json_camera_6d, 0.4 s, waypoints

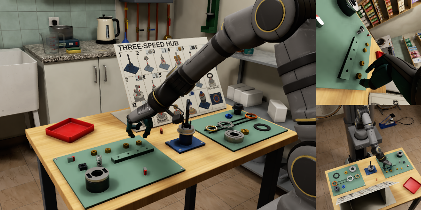R -56 88 861, -5 75 66, -100 1 -8, 12, tips 12 22 105, 12 56 105, 6 37 62. Base. Camera 422, 3 -93 -36
{"arm": {"position": [-0.056, 0.088, 0.861], "rotation": [0.067, 0.658, -0.750, -0.996, 0.005, -0.085], "gripper": 0.012, "thumb": [0.012, 0.022, 0.105], "index": [0.012, 0.056, 0.105], "middle": [0.006, 0.037, 0.062]}, "base": [0.000, 0.000, 0.000]}

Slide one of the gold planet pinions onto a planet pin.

{"arm": {"position": [-0.055, 0.106, 0.868], "rotation": [0.067, 0.658, -0.750, -0.996, 0.005, -0.084], "gripper": 0.012, "thumb": [0.012, 0.022, 0.105], "index": [0.012, 0.057, 0.105], "middle": [0.005, 0.037, 0.062]}, "base": [0.000, 0.000, 0.000]}
